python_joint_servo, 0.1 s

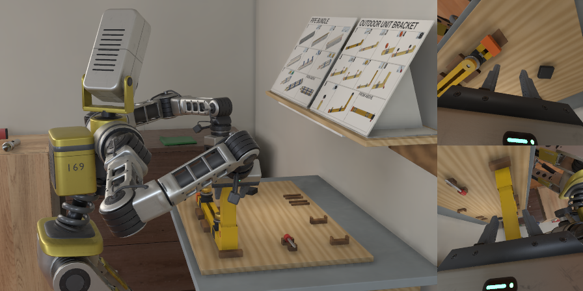R joints 127 112 -101 110 -48 102 115, 264 -388 989, 13 71 -70, -98 18 0, 51. L joints 96 32 -87 105 -83 95 -166, 411 91 916, -1 0 -100, 86 50 -1, 43. Torso joints 313. Base. Camera -262 -1789 1431, 33 92 -21, 94 -34 -1
right.servo_j([2.218, 1.952, -1.770, 1.914, -0.846, 1.789, 1.999])
right.gripper.move(0.051)
left.servo_j([1.683, 0.550, -1.515, 1.828, -1.443, 1.655, -2.897])
left.gripper.move(0.043)
torso.move(0.313)
base.move(0.000, 0.000, 0.000)

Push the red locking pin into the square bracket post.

right.servo_j([2.218, 1.954, -1.768, 1.914, -0.846, 1.791, 1.998])
left.servo_j([1.683, 0.550, -1.515, 1.829, -1.443, 1.656, -2.895])
base.move(-0.005, 0.000, -0.041)
